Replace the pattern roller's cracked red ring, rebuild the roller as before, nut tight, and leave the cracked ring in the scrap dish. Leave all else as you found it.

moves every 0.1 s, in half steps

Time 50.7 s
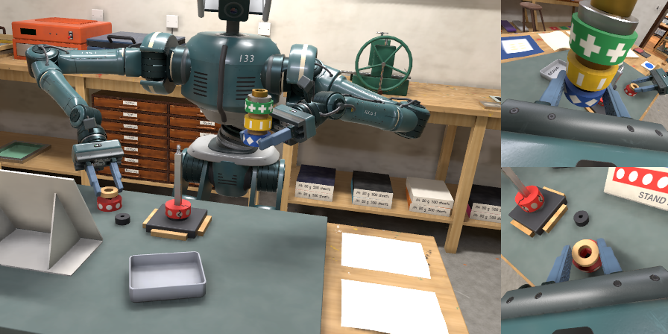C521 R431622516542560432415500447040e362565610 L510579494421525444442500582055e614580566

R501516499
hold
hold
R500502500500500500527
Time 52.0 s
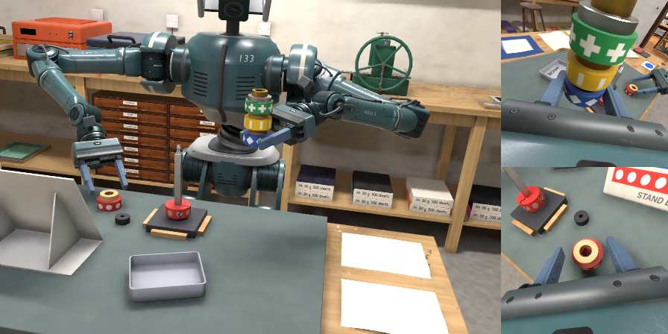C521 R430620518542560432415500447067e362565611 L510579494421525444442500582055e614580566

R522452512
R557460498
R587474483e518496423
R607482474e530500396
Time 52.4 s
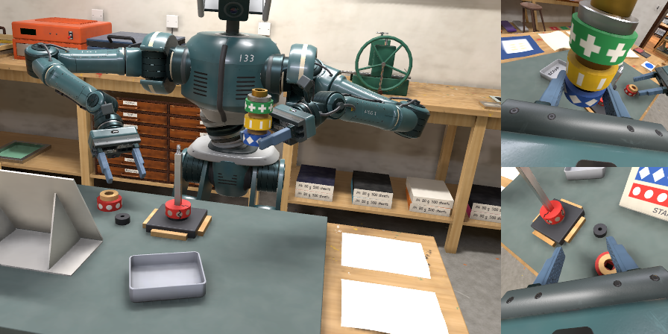C521 R441613518542560432415500447067e363564605 L510579494421525444442500582055e614580566

R611484470e542504388
R604494466
R589504461
R571518457
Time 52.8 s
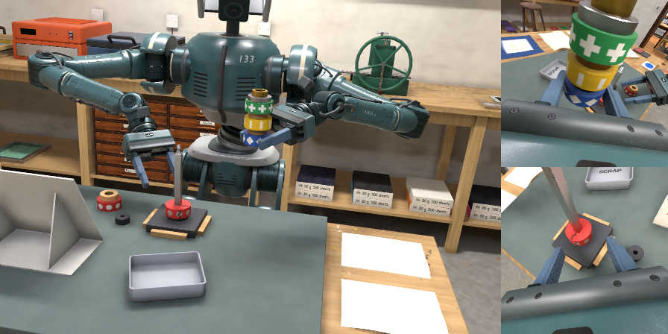C521 R465612509542560432415500447067e374566583 L510579494421525444442500582055e614580566

R553530456
R537536455e540522455
R527536457e533518465
R522532463e530516471
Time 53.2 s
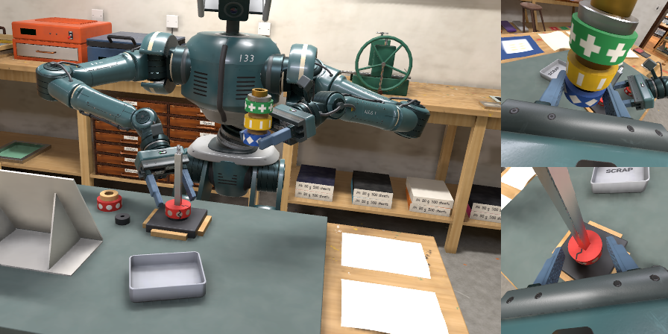C521 R473619500542560432415500447067e383571572 L510579494421525444442500582055e614580566

R518526473
R509514484
hold
hold
hold
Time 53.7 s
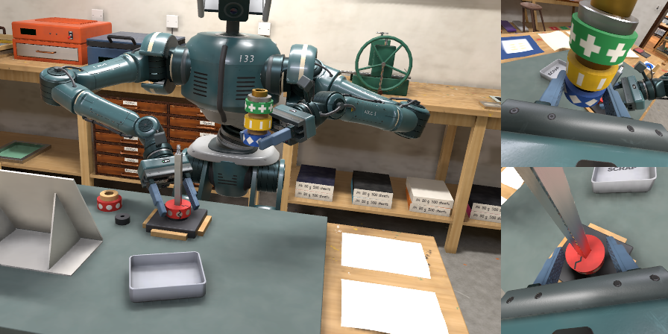C521 R474622497542560432415500447067e386573570 L510579494421525444442500582055e614580566

hold
R500500500500500500460
R500500500500500500460
R500500500500500500460
R500500500500500500460
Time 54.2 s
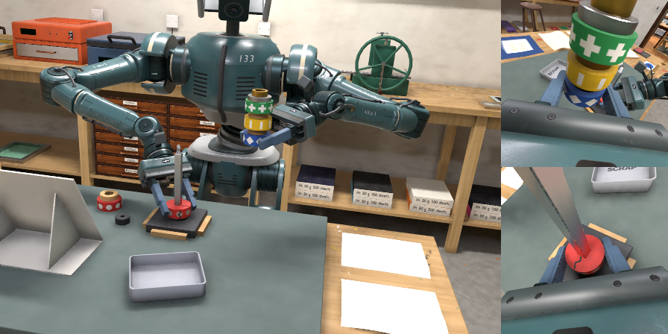C521 R474622497542560432415500447055e386573570 L510579494421525444442500582055e614580566

R500496500500500500490
R500484500500500500490
R501466501500500500490
R500440500
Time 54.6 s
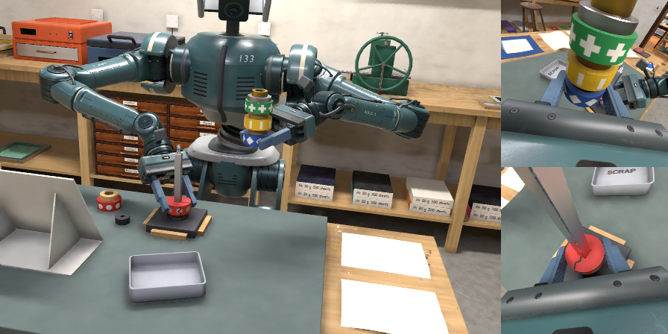C521 R474619497542560432415500447055e386571570 L510579494421525444442500582055e614580566

R500422500e493446502
R500412500e496438502 Le500498500
R500412500e500440503
R500410500e500444506
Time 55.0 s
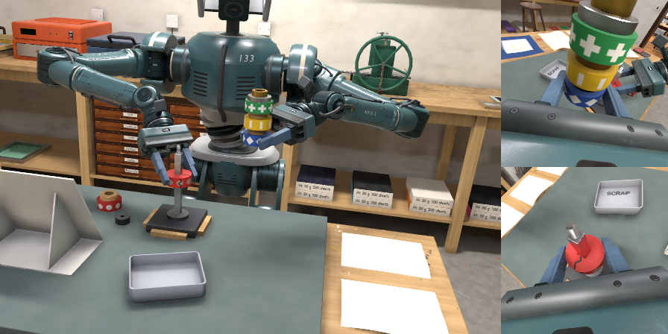C521 R475601497542560432415500447055e385559570 L510579494421525444442500582055e614580566

R500410500e497450509
R500408500e500450508
R498414496e504452507
R498430484
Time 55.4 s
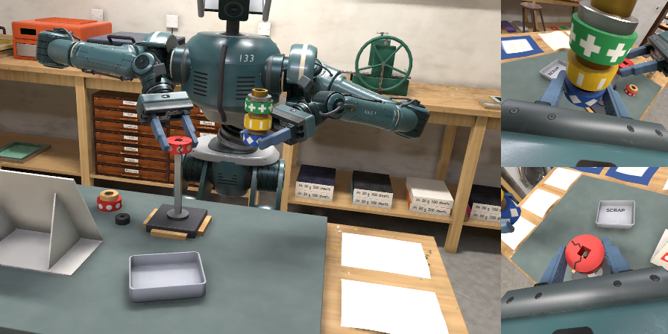C521 R474585497542560432415500447055e385549572 L510579494421525444442500582055e614580566

R496452466499502501500
R493478435
R490498408500504500500
R489518396500504500500
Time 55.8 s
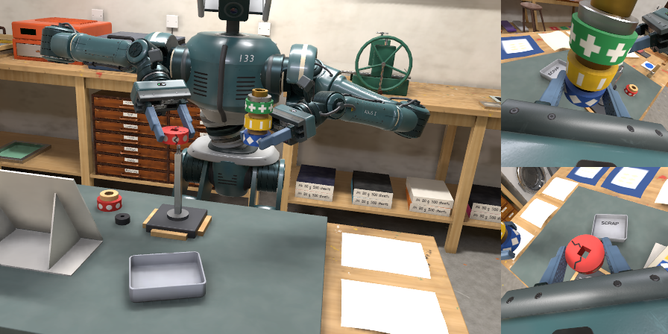C521 R474576488541561432415500448055e390547568 L510579494421525444442500582055e614580566

R488534393499504499500e547524459
R489558407497504500500
R491580428499504501500
R494598445
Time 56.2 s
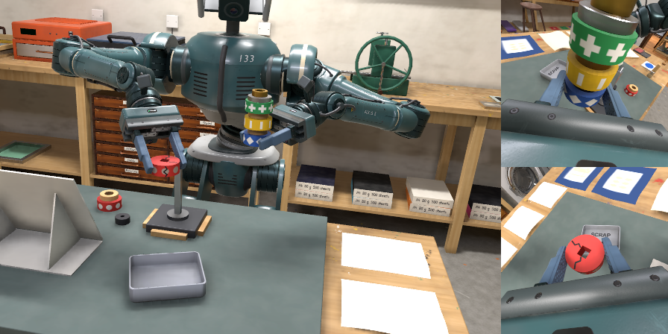C521 R472585467540560431413500450055e399554560 L510579494421525444442500582055e614580566

R494608453500502500500
R495606462
R495600468
R497574477
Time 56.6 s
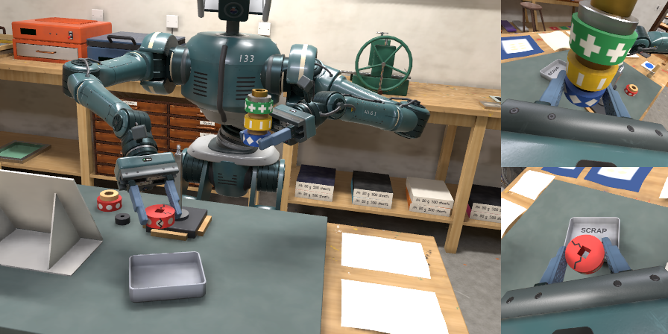C521 R471606457539560430413500451055e406566556 L510579494421525444442500582055e614580566

R497548486500502500500
R498522493
hold
hold
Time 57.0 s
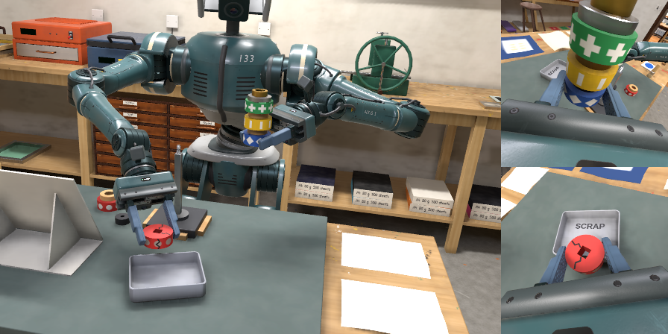C521 R471615454538560430412500452055e408570555 L510579494421525444442500582055e614580566

hold
hold
R507502484
R515504467
R523512450
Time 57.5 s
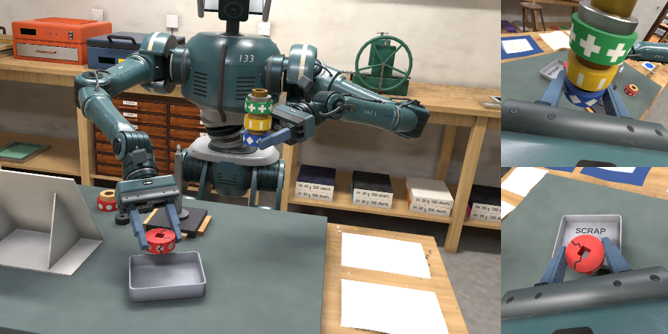C521 R473616450539560430412500452055e413571554 L510579494421525444442500582055e614580566

R525516441
R521534451
R512552473
R503554489
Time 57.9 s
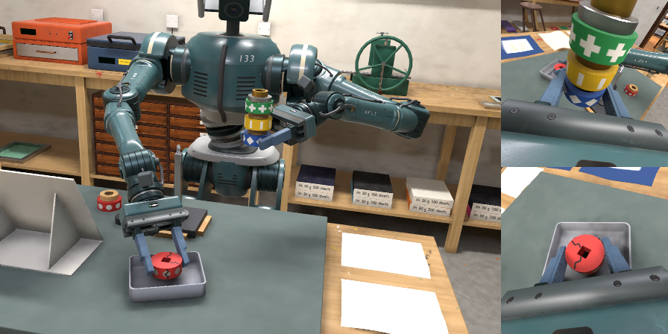C521 R477624442539560430412500452055e431578551 L510579494421525444442500582055e614580566

R500538497
R500518500
hold
hold
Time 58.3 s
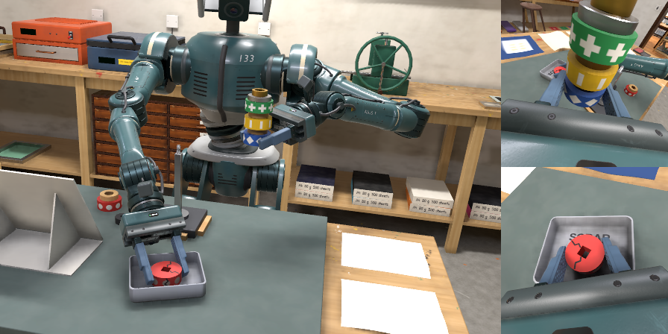C521 R477627442539560430412500452055e434581551 L510579494421525444442500582055e614580566

R500500500500500500500
hold
hold
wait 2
R500500500500500500510
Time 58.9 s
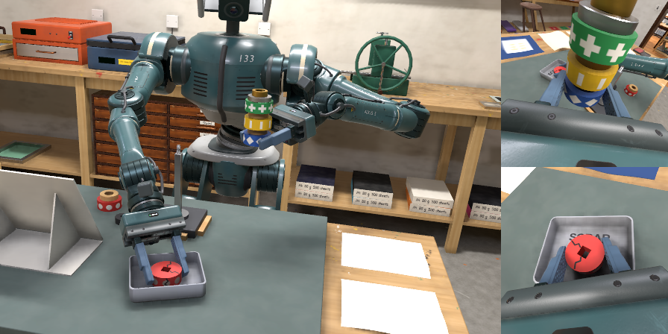C521 R477627442539560430412500452055e434581551 L510579494421525444442500582055e614580566

R500500500500500500508
hold
hold
R500492500
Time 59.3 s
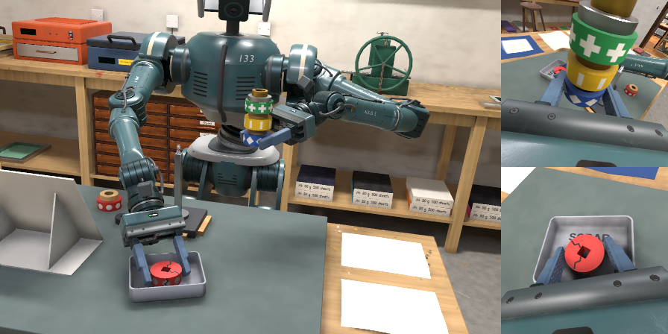C521 R477627441539560430412500452063e434581551 L510579494421525444442500582055e614580566

R501480501
R497454503
R496428507
R486410520
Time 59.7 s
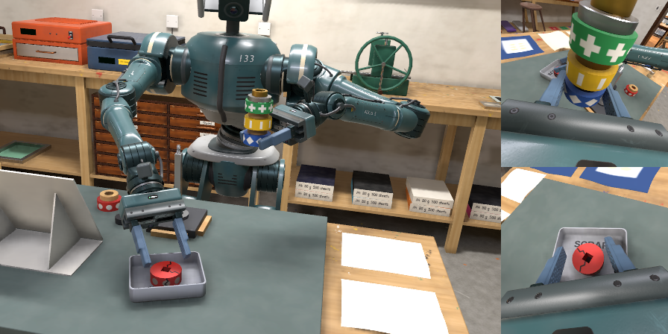C521 R476616442539560430412500452063e429576551 L510579494421525444442500582055e614580566

R477406542
R465408560500498500500
R461412568
R460412569
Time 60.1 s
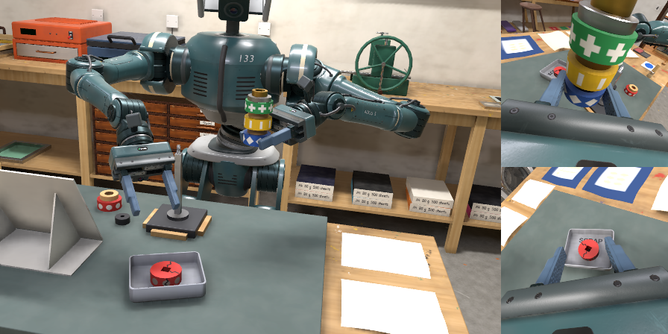C521 R469597455539560430413500451063e408563555 L510579494421525444442500582055e614580566

R461412568
R460410569500498500500
R460412572
R457420575
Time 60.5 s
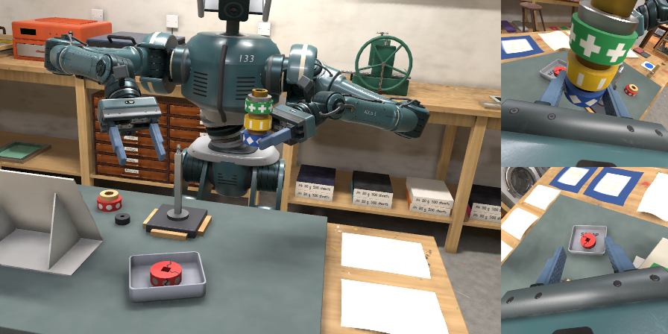C521 R460579469539560430413500451063e392553565 L510579494421525444442500582055e614580566

R451430583e435464565
R447452591500498500500e433476574
R445480596500496500500
R442510596
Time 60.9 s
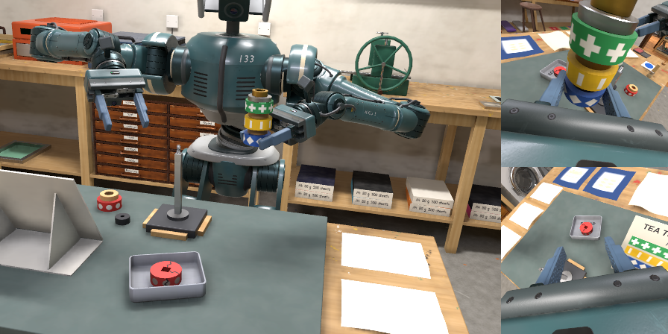C521 R450571486540560430413499450063e378548580 L510579494421525444442500582055e614580566

R446538592
R450562585503498500500
R456576579
R458584573
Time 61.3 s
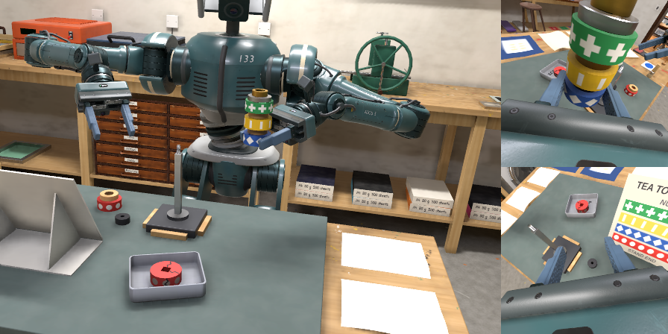C521 R438585505540560431414500449063e366555598 L510579494421525444442500582055e614580566

R460588572500498500500
R460586569500496500500
R460586569
R464586565
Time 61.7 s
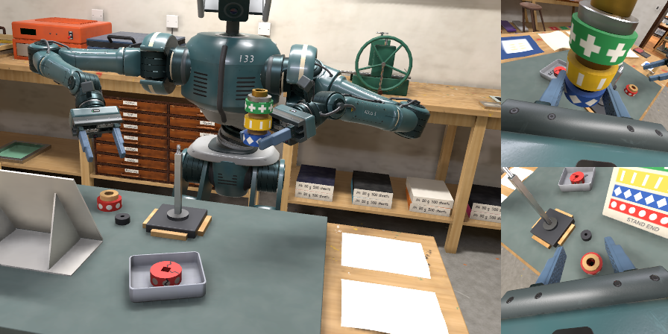C521 R429603520542560432415500448063e361563616 L510579494421525444442500582055e614580566

R468588560
R476576543
R488556522
R497536506
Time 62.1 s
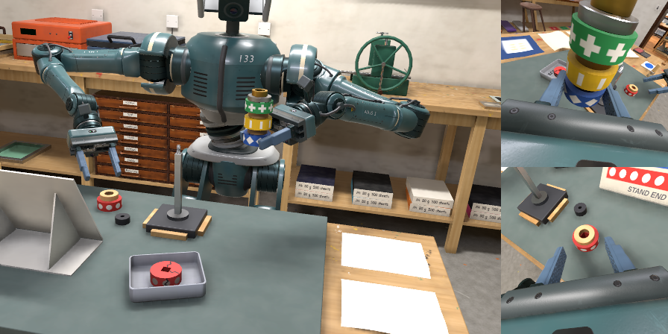C521 R424617527542560432415500448063e360566626 L510579494421525444442500582055e614580566

hold
R500502500
hold
R500500500500498500500
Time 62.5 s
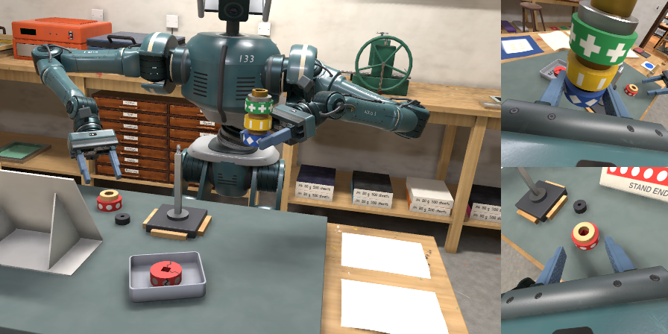C521 R425618527542560432415500448063e360567625 L510579494421525444442500582055e614580566

R500500500
hold
hold
R507510487500500500505e499496477
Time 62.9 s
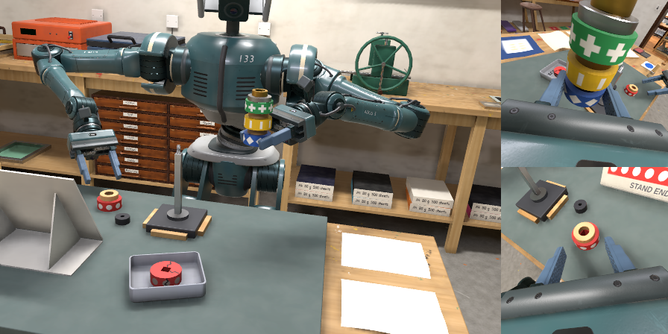C521 R425619527542560432415500447063e360567625 L510579494421525444442500582055e614580566

R515522473
R524536457
R531546450
R527538457
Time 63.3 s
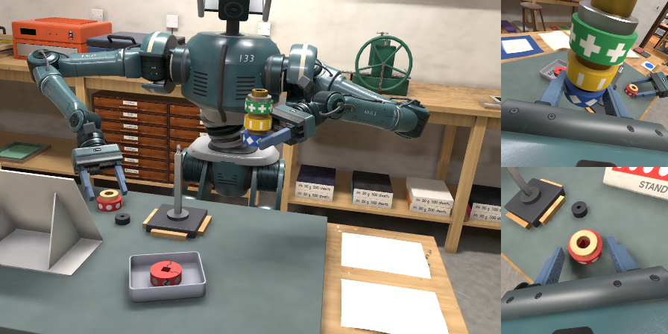C521 R430627518542560432415500447068e361569613 L510579494421525444442500582055e614580566

R516526471
R508512486
hold
hold
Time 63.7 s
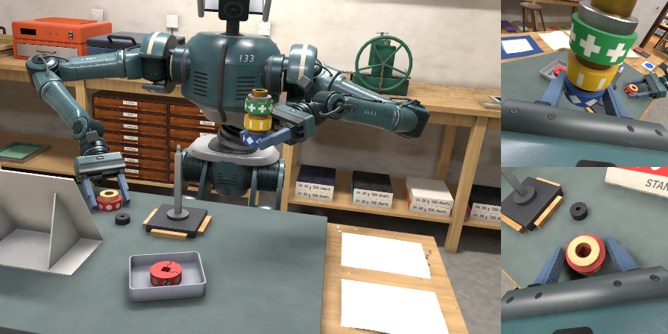C521 R432629515542560432415500447068e363572608 L510579494421525444442500582055e614580566

R499498501
hold
R500500500500500500460
R500500500500500500460
R500500500500500500460
R500500500500500500460
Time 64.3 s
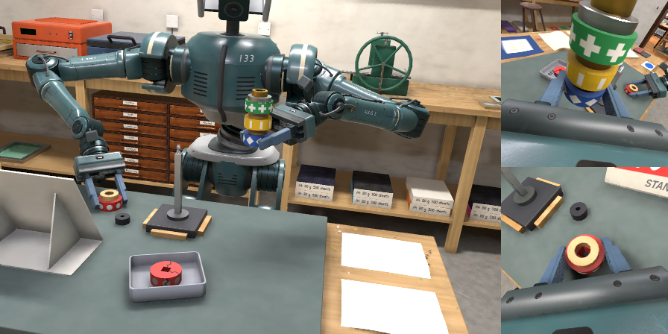C521 R432629515542560432415500447055e363572608 L510579494421525444442500582055e614580566

R500500500500500500490
R500500500500500500490
R500498500500500500490
R500490500
R500478500
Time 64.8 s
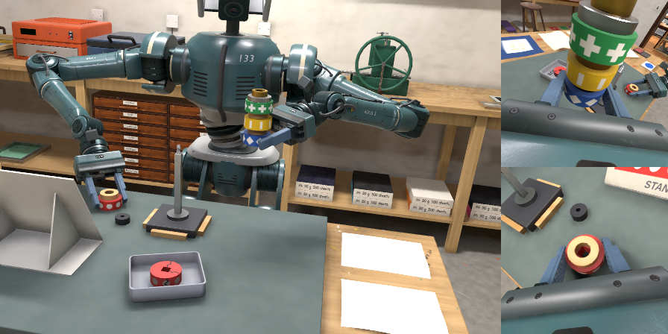C521 R432628515542560432415500447055e363571608 L510579494421525444442500582055e614580566

R501458501
R504438501
R510422498e496468504
R517414497e500466494
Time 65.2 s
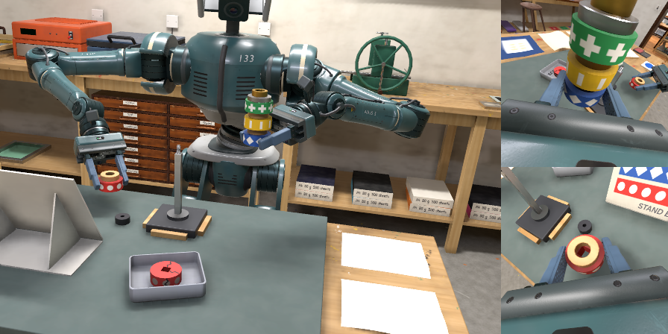C521 R433614515542560432415500447055e362567609 L510579494421525444442500582055e614580566

R523410497e503466494
R525410496
R530412498
R534414496
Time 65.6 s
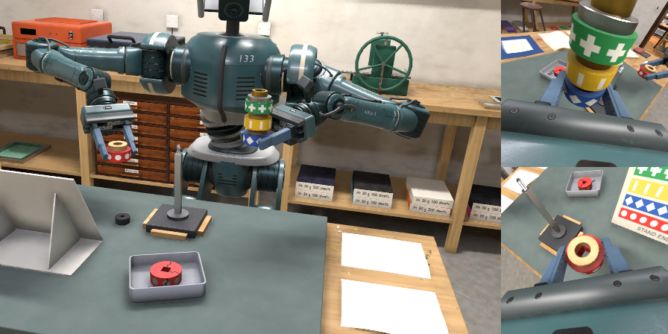C521 R439595515542560432415500447055e363560607 L510579494421525444442500582055e614580566

R544418495
R554424493
R568440490
R576460489e532466434
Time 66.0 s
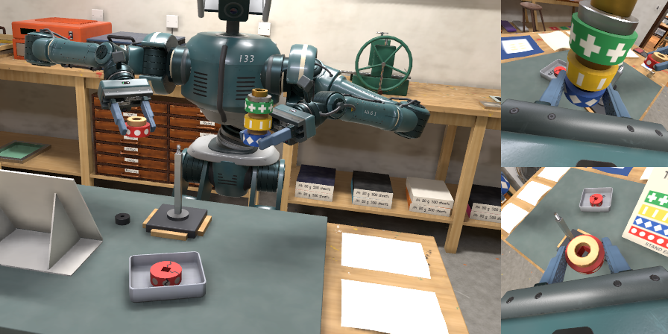C521 R452581513542561433415500447055e367554597 L510579494421525444442500582055e614580566

R578480491499498499500e535470437
R568492492
R549498494
R531500496
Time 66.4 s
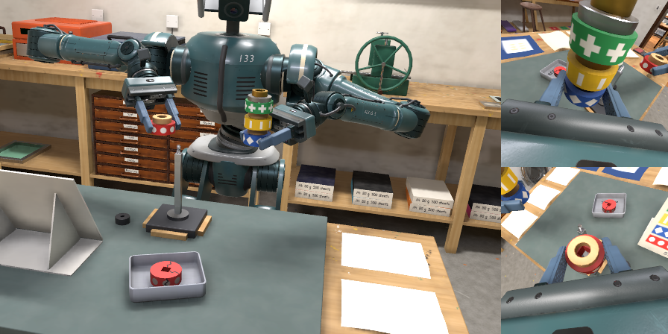C521 R464580512543560433416500446055e373550585 L510579494421525444442500582055e614580566

R514500500
R504498501
hold
hold
R508500486
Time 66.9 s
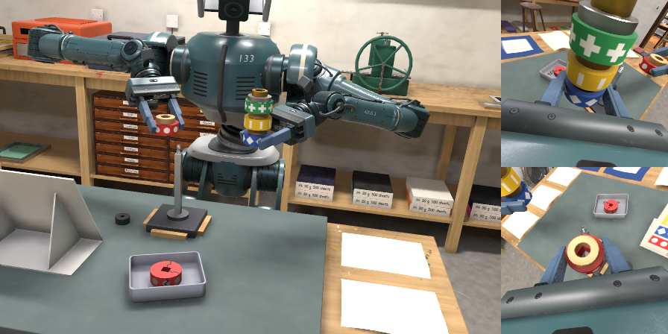C521 R465580512543560432416500446055e375549584 L510579494421525444442500582055e614580566

R519500468
R534500447
R539502435500502500500
R532510448
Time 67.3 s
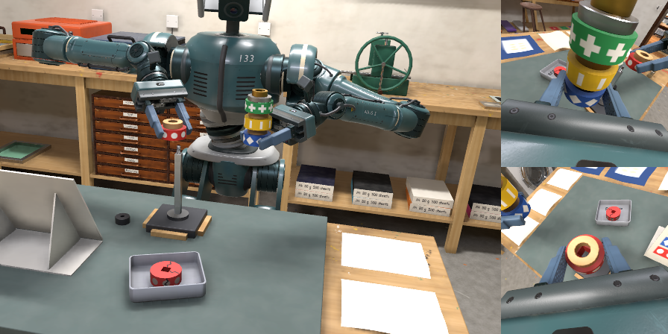C521 R471580504543560433416500446055e381549575 L510579494421525444442500582055e614580566

R520520467
R508528486e508510488
R501536496e501512496
R499538501
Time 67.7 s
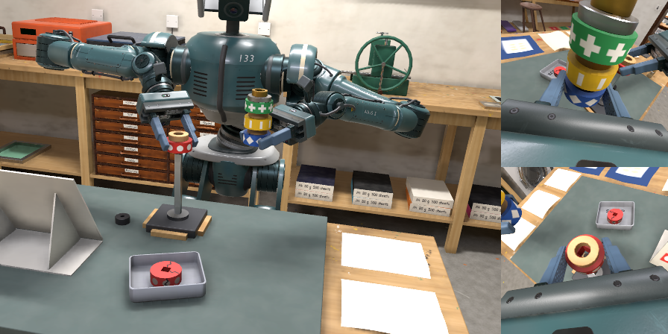C521 R475585497542560432415500447055e385551571 L510579494421525444442500582055e614580566

R499540501
R499540501
R501544501
R500560500
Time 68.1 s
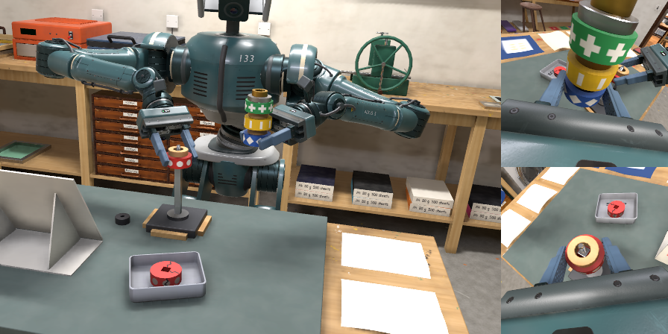C521 R474594498542560432415500447055e384557571 L510579494421525444442500582055e614580566

R500578500e503544494
R500586500e503546497 Le500500500
R500584500e501548499
R499578501e503550500
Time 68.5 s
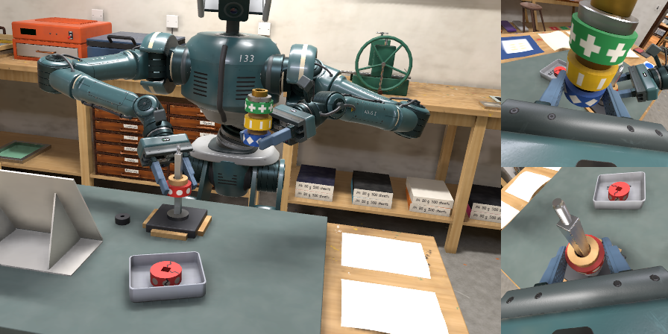C521 R474612497542560432415500447055e385567570 L510579494421525444442500582055e614580566

R500566500e507544498
R500546500
R500526500
hold
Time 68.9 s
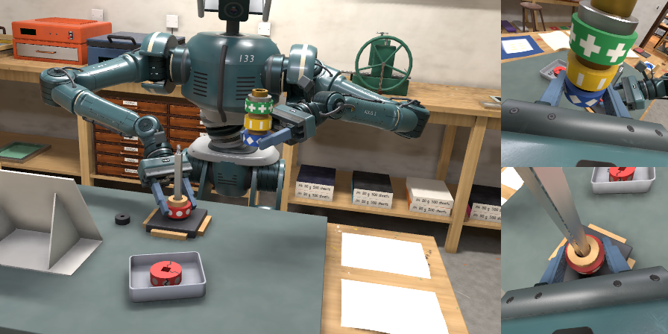C521 R474622497542560432415500447055e386574570 L510579494421525444442500582055e614580566

hold
hold
R500502500500500500513
hold
hold
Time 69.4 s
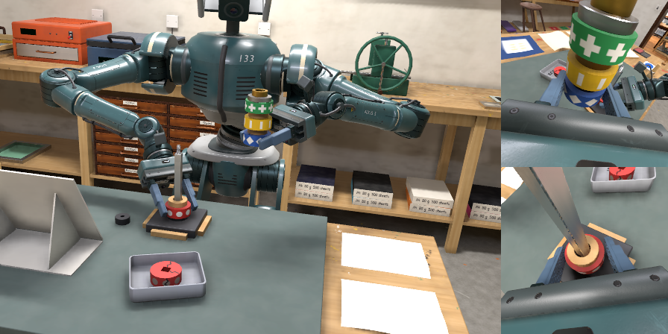C521 R474622497542560432415500447066e386574570 L510579494421525444442500582055e614580566

hold
R496492507
R489484517
R478468535
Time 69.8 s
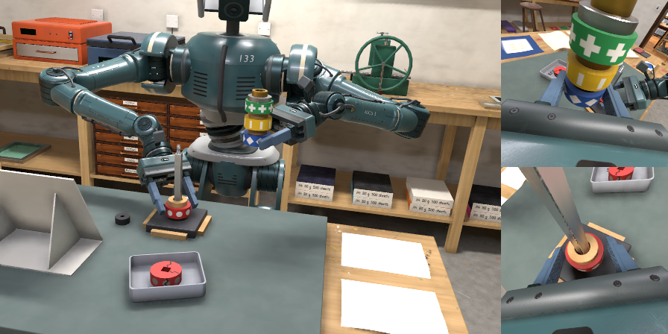C521 R473621499542560432415500447068e384573571 L510579494421525444442500582055e614580566

R468452552501498501500
R459450552510492507500
R456462532520482514500e475414529 Le500498500
R458474510529474522500e496412510 L497500500
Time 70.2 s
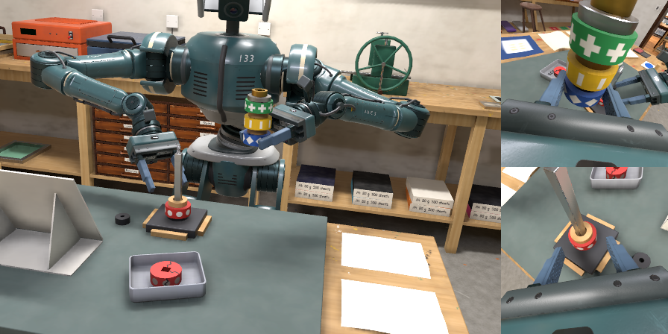C521 R466613508543565437417500444068e377562579 L510579494421525444442500582055e614580566

R457480493532470527500e511442494 L489500500
R460486487535468530500e523466478 L480500503
R457500484536462537500e536480462 L460498504
R451510482537456543500 L438498507
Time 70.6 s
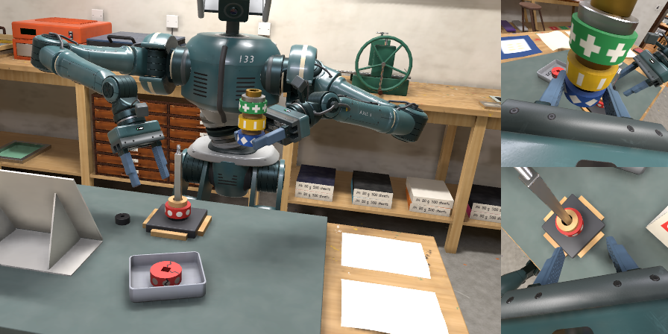C521 R456609505536587467434499425068e381553575 L505579495421525444442500582055e612583563

R446528482535454547500 L418502508
R443544479533456550500 L405502510
R450546480525462546500 L400502510
R458538483517470538500 L398500511
